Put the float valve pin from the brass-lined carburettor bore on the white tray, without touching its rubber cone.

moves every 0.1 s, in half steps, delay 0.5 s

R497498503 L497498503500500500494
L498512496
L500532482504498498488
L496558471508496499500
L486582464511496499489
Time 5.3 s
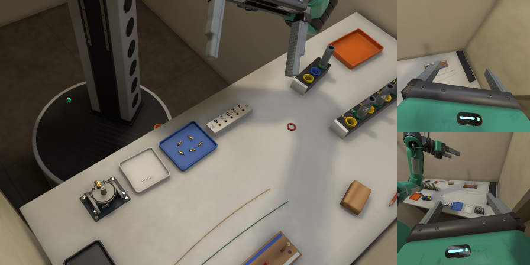C555 R433586385580539455451500413110e342493446 L524593342491555417404472491110e571633431

L473594467513496497500
L458594475513494497489e508484496
L445590488515494497500
L435584500515494497488
L427578509517494499500
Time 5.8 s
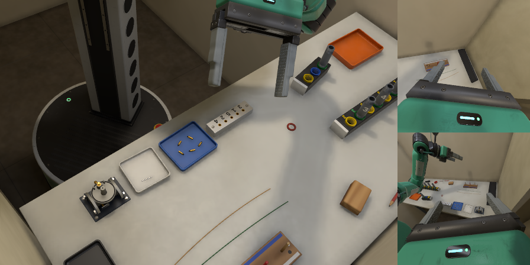C555 R433586385580540455451500413110e342493446 L523605336493560420404473488081e570634433

L422574515517494499489
L422568521518494497500
L428558523517494499500
L430554525517494499488
L423558529520494498500
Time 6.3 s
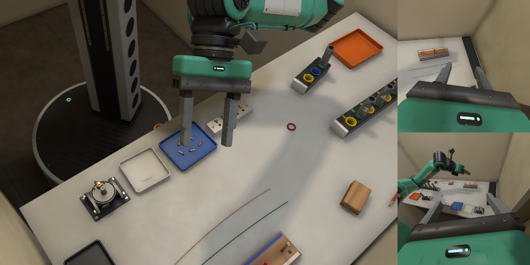C555 R433586385580540455451500413110e341493446 L508630332499571430405478479058e573628426

L415560533523494498489e424574428
L411564535523492498500e425550424
L415564536524492497490e431530426
L422568534524492497500e436520433
L430572530524492497500e444512440
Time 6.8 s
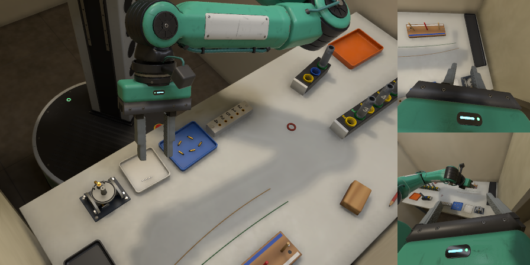C555 R433586385580540455451500413110e342493446 L488647338505582443406484469035e566630406

L451568521523492498500e461502454
L471556512517494499500e480492470
L488540505510496501500e493490484
L496522502507498501500e501490490
L499510502e502488491
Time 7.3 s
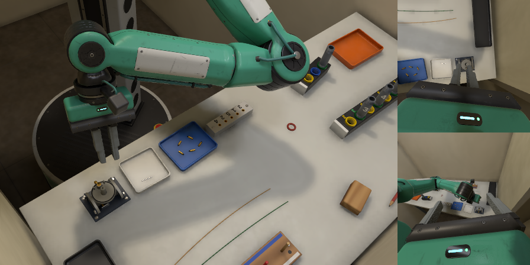C555 R433586385580540455451500413110e342492446 L466666346512592462409495460014e547638387

Le504486493
Le504486493
hold
hold
L500498503
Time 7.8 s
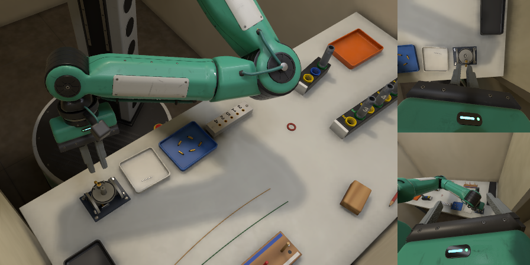C555 R433586385580540455451500413110e342492446 L462676347514595472410500456014e544636382

hold
hold
hold
hold
hold
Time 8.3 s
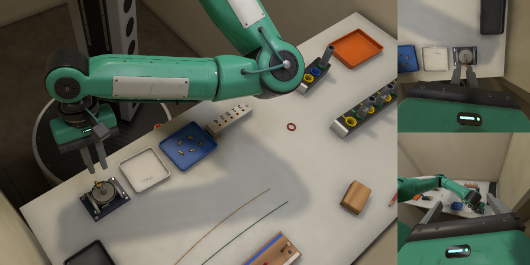C555 R433586385580540455451500413110e342492446 L462676347513595472410500456014e545634382

L497496503
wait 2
L495518496
L492536488
L495540488
L499532489e498504499
L500522494
L500510500
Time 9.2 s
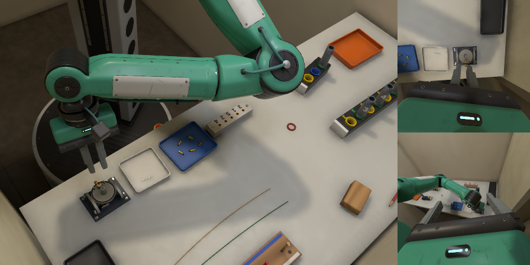C555 R433586385580540455451500413110e342492446 L462676347513595472410500456014e545634382

R499498504 L499502502
hold
L499498502
hold
hold
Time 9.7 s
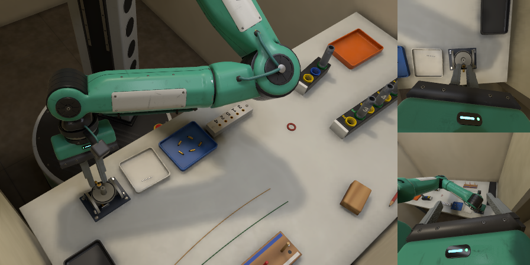C555 R433586385580540455451500413110e342493446 L461685343514595472410500456014e544636382

hold
L500500500500500500496
hold
L499498502500500500497
hold
L499498504500500500497
hold
L499496502
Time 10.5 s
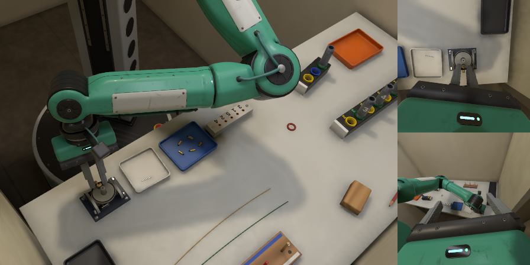C555 R433586385580540455451500413110e342493446 L461686343513595472410500456010e544636382

L499492502
L499486502
L499480502498500499506
L499476502
L497474503500500500500
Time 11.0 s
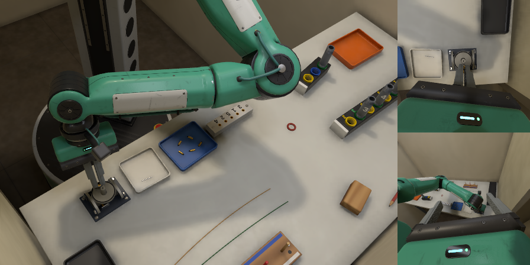C555 R433586385580540455451500413110e342493446 L462686343513595472410500456004e544636382

L500478503
L500486503
hold
hold
L499498502
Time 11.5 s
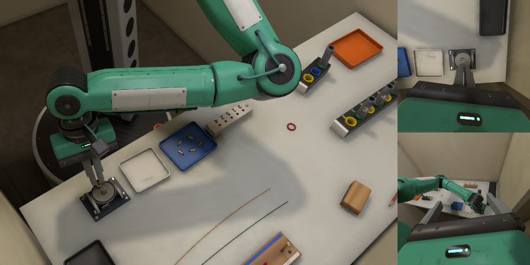C555 R433586385580540455451500413110e342493446 L461683343514595472410500456004e544635381

L502498504
L518494515497496497500
L540494531493492496500
L558498546490488494500
L570506556486484491500
L569526555485482490500
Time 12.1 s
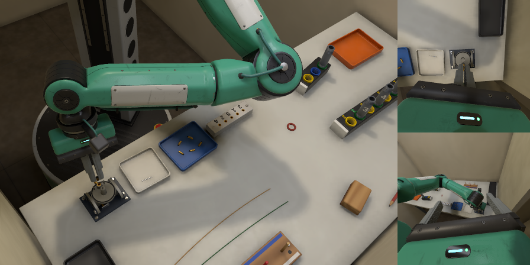C555 R433586385580540455451500413110e342493446 L462680343513595472410500456004e544635381

L561544549488484490500
L541554532489486491500
L520552517491490492500
L506538508494494495500
L500524506497496497500
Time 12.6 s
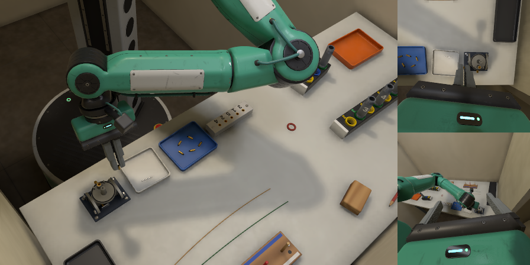C555 R433586385580540455451500413110e342493446 L474680352520592467414500448004e554631388

L499510504
hold
hold
hold
L499498502499500502516
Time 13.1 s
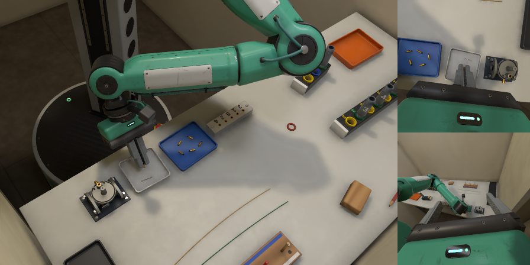C555 R433586385580540455451500413110e342493446 L484694359531587461421501439004e557634396

hold
hold
hold
L497494503
L496480505503500503500
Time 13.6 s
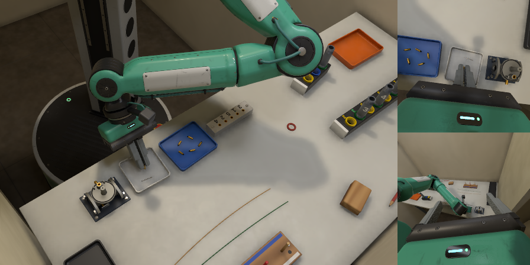C555 R433586385580540455451500413110e342493446 L483695359531587461421500438004e557634396

L495460506506500505500
L490444512509500505500e504476485
L485434518510498506500
L479430524511498509500
L478432529511500509500
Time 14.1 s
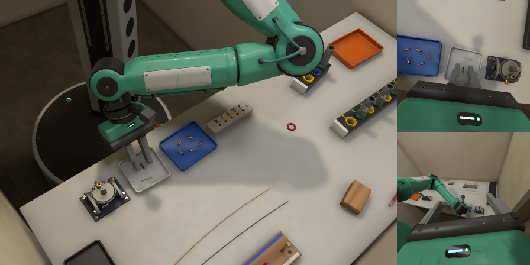C555 R433586385580540455451500413110e342493446 L483693359530587461421500438020e558633396

L479444524509500508500
L482458521507500504500e494492479
L490476512504500501500e494490482
hold
hold
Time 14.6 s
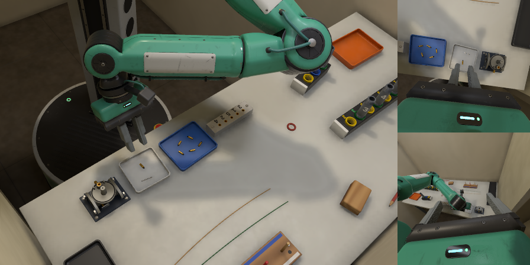C555 R433586385580540455451500413110e342492446 L480678364524592469422500438020e558629393

hold
L499498504
hold
hold
hold
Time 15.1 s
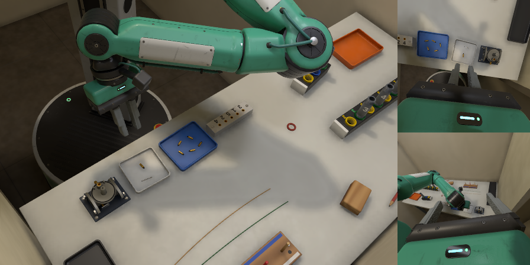C555 R433586385580540455451500413110e342492446 L477670367521594473422500438020e557626389

hold
hold
hold
hold
hold
L499498502
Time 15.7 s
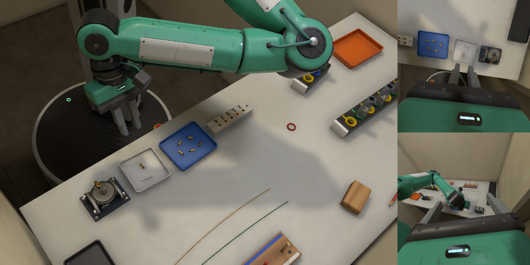C555 R433586385580540455451500413110e342492446 L477670367522594473422500438020e557627390

hold
hold
hold
hold
hold
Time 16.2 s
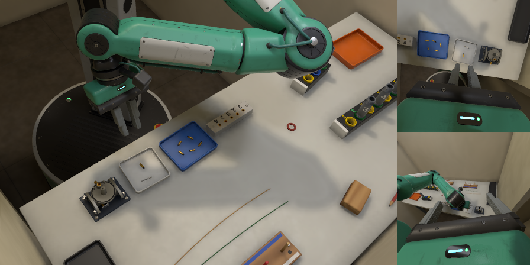C555 R433586385580540455451500413110e342492446 L477670367522594473422500438020e557627390

done
